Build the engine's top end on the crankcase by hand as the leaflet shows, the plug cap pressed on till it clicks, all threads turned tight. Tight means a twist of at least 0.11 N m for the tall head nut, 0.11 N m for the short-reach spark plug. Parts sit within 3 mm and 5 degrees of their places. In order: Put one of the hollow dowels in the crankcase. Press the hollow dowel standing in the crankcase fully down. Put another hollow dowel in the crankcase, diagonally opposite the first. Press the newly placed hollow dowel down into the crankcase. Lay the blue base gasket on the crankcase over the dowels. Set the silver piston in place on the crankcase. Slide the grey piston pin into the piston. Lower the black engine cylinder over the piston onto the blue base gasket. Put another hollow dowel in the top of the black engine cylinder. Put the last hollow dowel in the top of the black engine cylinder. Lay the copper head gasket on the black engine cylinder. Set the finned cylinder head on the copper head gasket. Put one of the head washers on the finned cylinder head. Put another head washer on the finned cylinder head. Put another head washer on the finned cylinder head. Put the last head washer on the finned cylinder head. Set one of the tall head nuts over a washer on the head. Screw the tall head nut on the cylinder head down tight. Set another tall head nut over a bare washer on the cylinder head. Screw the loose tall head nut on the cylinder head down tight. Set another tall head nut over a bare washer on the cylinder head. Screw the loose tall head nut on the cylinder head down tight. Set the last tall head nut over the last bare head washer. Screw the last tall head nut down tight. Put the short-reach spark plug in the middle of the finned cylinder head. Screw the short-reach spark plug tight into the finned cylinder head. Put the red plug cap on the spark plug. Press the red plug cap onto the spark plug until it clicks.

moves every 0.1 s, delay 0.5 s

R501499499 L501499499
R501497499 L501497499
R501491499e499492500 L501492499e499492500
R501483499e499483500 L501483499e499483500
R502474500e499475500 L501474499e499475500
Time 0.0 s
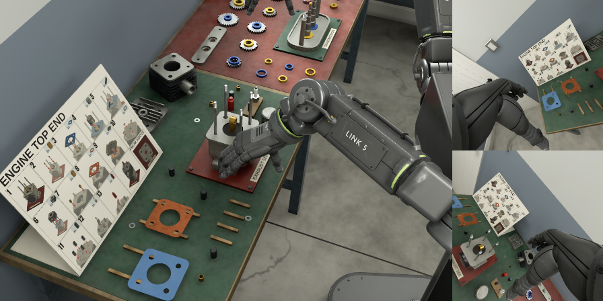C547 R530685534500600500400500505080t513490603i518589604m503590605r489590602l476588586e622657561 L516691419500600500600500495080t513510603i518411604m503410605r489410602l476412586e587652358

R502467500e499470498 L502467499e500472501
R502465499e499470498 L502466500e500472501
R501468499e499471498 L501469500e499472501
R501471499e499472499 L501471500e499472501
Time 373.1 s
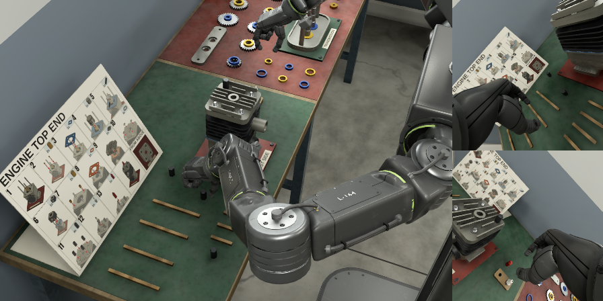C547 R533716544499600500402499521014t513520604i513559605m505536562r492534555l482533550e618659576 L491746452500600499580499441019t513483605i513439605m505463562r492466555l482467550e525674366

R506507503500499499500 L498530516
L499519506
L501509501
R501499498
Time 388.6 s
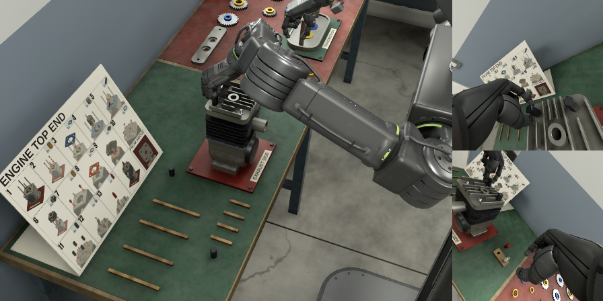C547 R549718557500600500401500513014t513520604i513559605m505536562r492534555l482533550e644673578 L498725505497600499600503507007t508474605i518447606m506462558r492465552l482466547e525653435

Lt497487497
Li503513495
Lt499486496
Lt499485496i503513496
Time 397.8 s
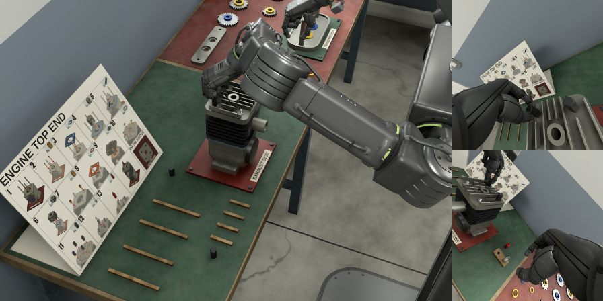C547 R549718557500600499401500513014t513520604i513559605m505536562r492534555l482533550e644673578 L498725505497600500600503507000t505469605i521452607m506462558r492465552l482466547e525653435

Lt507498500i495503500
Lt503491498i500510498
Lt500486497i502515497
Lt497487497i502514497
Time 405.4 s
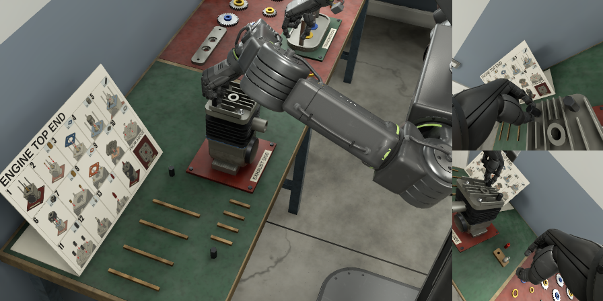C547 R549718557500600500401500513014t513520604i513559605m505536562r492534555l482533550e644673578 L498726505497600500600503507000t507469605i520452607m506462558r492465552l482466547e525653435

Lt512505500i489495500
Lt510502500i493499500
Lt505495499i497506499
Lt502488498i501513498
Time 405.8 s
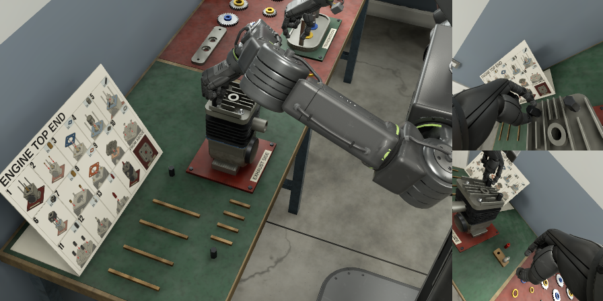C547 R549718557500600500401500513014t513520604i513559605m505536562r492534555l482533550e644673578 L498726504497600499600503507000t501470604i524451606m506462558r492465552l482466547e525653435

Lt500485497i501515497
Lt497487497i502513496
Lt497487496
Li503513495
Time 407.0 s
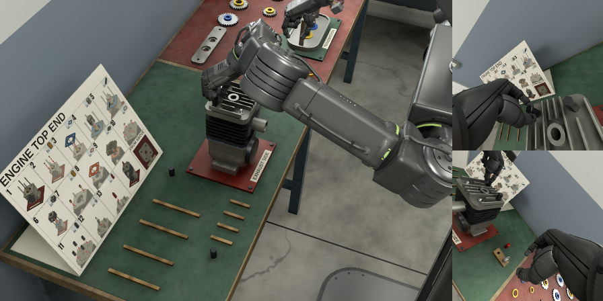C547 R549718557500600499401500513014t513520604i513559605m505536562r492534555l482533550e644673578 L498726505497600499600503507002t510471605i516451606m506462558r492465552l482466547e525653435

Li504499499
Lt500504500i500496500
Lt507506500i494494500
Lt512506500i490495500
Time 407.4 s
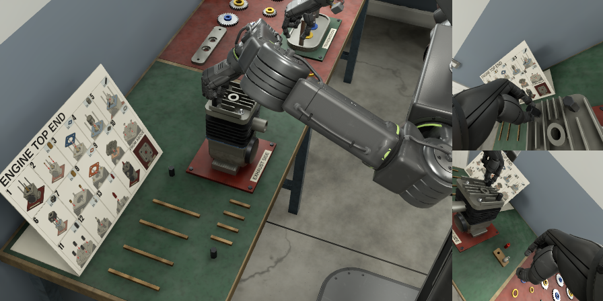C547 R549718557500600499401500513014t513520604i513559605m505536562r492534555l482533550e644673578 L498725505497600500600503507000t507469605i519452607m506462558r492465552l482466547e525653435

Lt511504500i491497500
Lt507498500i495503500
Lt502491498i499510498
Lt501486497i502515497
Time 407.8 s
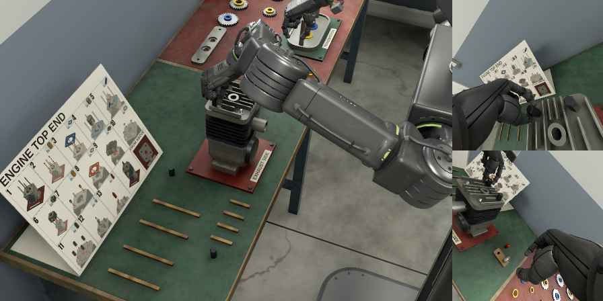C547 R549718557500600500401500513014t513520604i513559605m505536562r492534555l482533550e644673578 L498726504497600499600503507001t501470604i524451606m506462558r492465552l482466547e525653435

Lt497487497i502513497
Lt497487497i502513496
hold
Lt499486496i503513495
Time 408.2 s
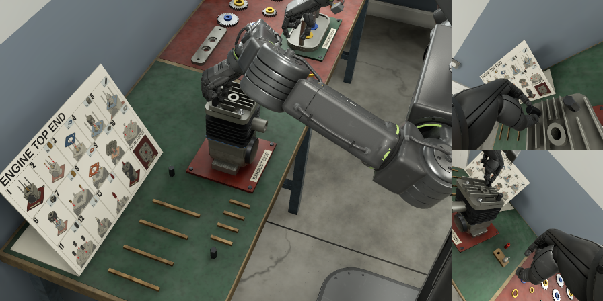C547 R549718557500600499401500513014t513520604i513559605m505536562r492534555l482533550e644673578 L498726505497600499600503507008t514475605i513446606m506462558r492465552l482466547e525653435

Lt499485496
Li503513495
Lt500485496
Lt501485497i501514496
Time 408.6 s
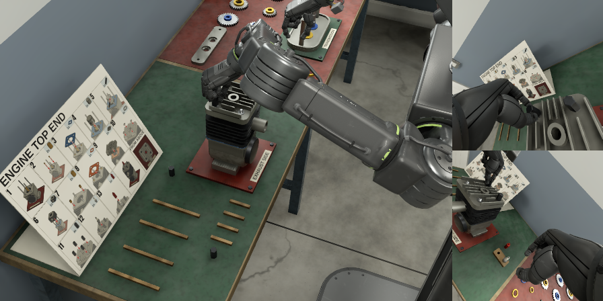C547 R549718557500600500401500513014t513520604i513559605m505536562r492534555l482533550e644673578 L498726505497600500600503507004t513473605i513450606m506462558r492465552l482466547e525653435

hold
Lt497497500i504503500
Lt495500499i504500499
Lt495501499i505499499
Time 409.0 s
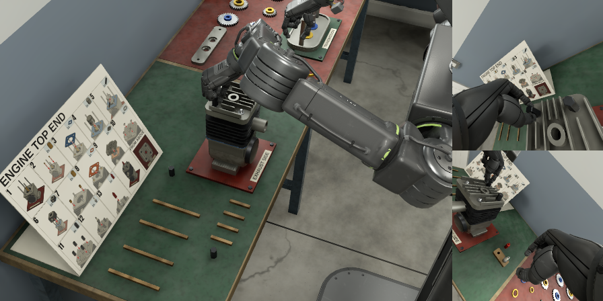C547 R549718557500600499401500513014t513520604i513559605m505536562r492534555l482533550e644673578 L498726505497600500600503507002t509471605i516451606m506462558r492465552l482466547e525653435

Lt498503499i501497499
Lt504506500i496495500
Lt510506500i491494500
Lt512505500i490496500
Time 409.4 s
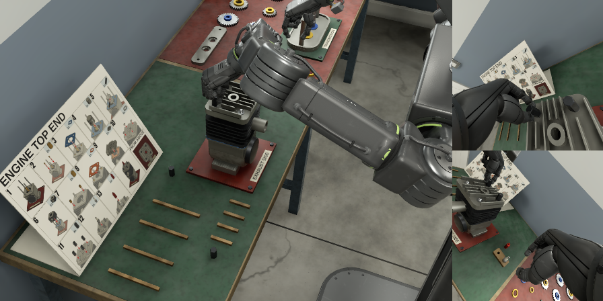C547 R549718557500600499401500513014t513520604i513559605m505536562r492534555l482533550e644673578 L498726505497600500600503507000t506469605i520452607m506462558r492465552l482466547e525653435

Lt508500500i493500500
Lt504494499i498507499
Lt501487498i501513498
Lt500485497i502515497
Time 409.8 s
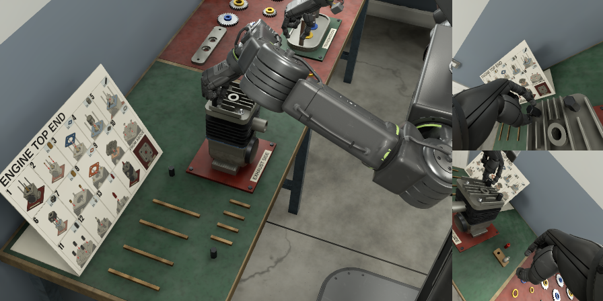C547 R549718557500600500401500513014t513520604i513559605m505536562r492534555l482533550e644673578 L498726504497600499600503507003t503472604i523449606m506462558r492465552l482466547e525653435

Lt498487496i502513496
L500500499t497487496
Lt498486496i503513495
Li503513495
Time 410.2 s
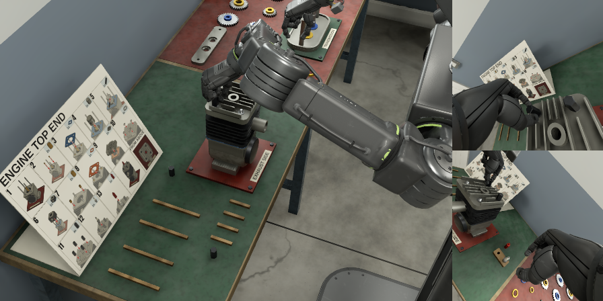C547 R549718557500600499401500513014t513520604i513559605m505536562r492534555l482533550e644673578 L498726505497600499600503507008t514475605i513446606m506462558r492465552l482466547e525653435

Lt500485496
Li502513496
Lt502485497
Lt503485497i501514496
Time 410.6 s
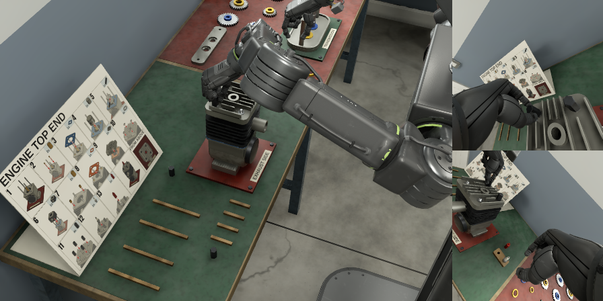C547 R549718557500600500401500513014t513520604i513559605m505536562r492534555l482533550e644673578 L498726505497600500600503507004t512473605i513450606m506462558r492465552l482466547e525653435

hold
Lt497499500i503501500
Lt495502500i503497500
Lt496503500
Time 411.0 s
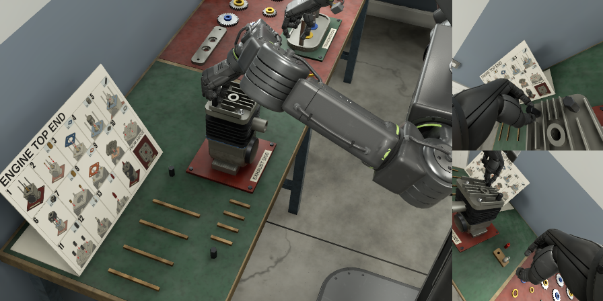C547 R549718557500600499401500513014t513520604i513559605m505536562r492534555l482533550e644673578 L498726505497600500600503507002t508471605i517451606m506462558r492465552l482466547e525653435

Lt501505500i498495500
Lt508506500i493494500
Lt512506500i489495500
Lt510502500i491498500
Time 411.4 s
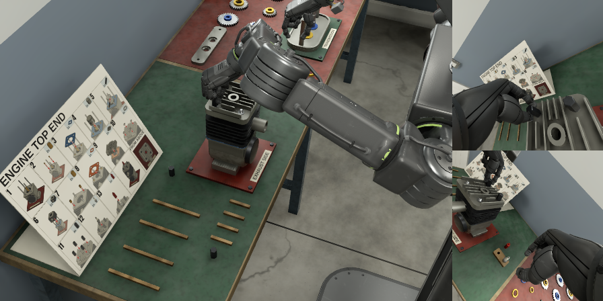C547 R549718557500600500401500513014t513520604i513559605m505536562r492534555l482533550e644673578 L498726505497600500600503507000t505468605i523454606m506462558r492465552l482466547e525653435

Lt506497499i496504499
Lt502489498i500511498
Lt501486496i502514496
Lt497487497i502513497
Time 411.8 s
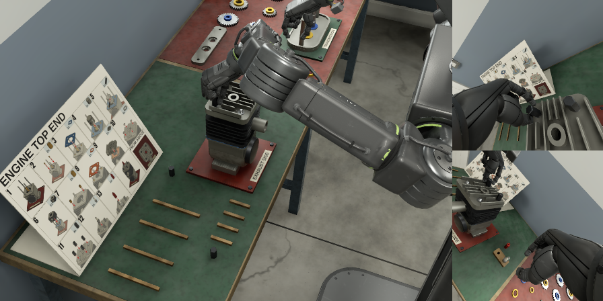C547 R549718557500600500401500513014t513520604i513559605m505536562r492534555l482533550e644673578 L498726505497600499600503507005t505473605i521448606m506462558r492465552l482466547e525653435

Li502512496
Lt497487496
Lt499486496i503513495
hold
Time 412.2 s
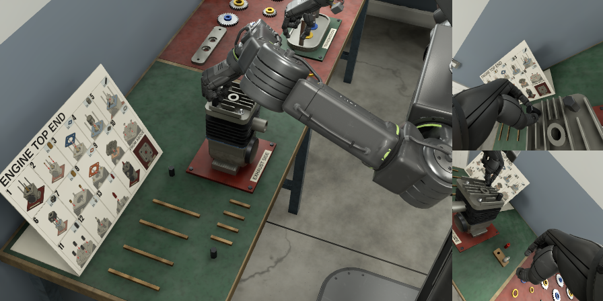C547 R549718557500600499401500513014t513520604i513559605m505536562r492534555l482533550e644673578 L498726505497600499600503507005t514473605i513449606m506462558r492465552l482466547e525653435

Lt500485496
Li501513496
Lt501485497
Lt502485497i501514496
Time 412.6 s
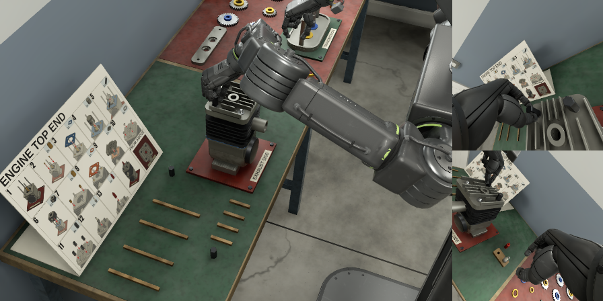C547 R549718557500600499401500513014t513520604i513559605m505536562r492534555l482533550e644673578 L498726505497600500600503507003t512472605i514450606m506462558r492465552l482466547e525653435

Lt496497500i504502500
Lt494500499i504500499
Lt495501499i503498499
Lt499504500i500496500
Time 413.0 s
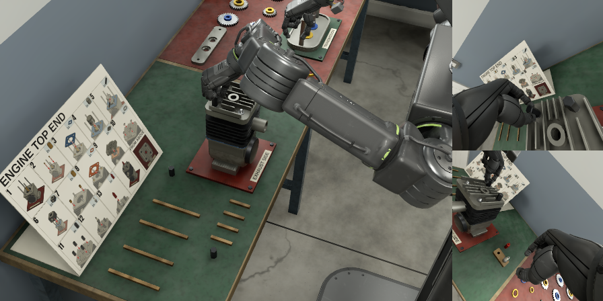C547 R549718557500600500401500513014t513520604i513559605m505536562r492534555l482533550e644673578 L498726505497600500600503507002t509471605i517451606m506462558r492465552l482466547e525653435

Lt505506500i495494500
Lt511506500i490494500
Lt512504500i490496500
Lt507499500i494501500
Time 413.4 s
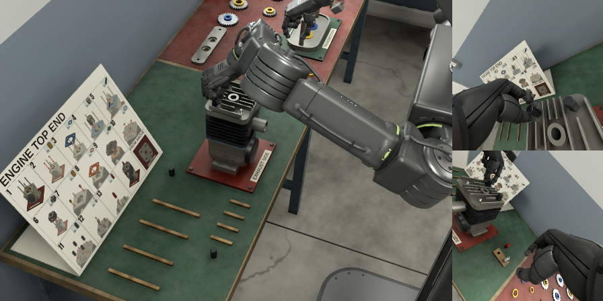C547 R549718557500600500401500513014t513520604i513559605m505536562r492534555l482533550e644673578 L498726505497600499600503507000t504469605i523453606m506462558r492465552l482466547e525653435

Lt503492498i499509498
Lt501486497i502515497
Lt497487497i502514497
Lt497487497
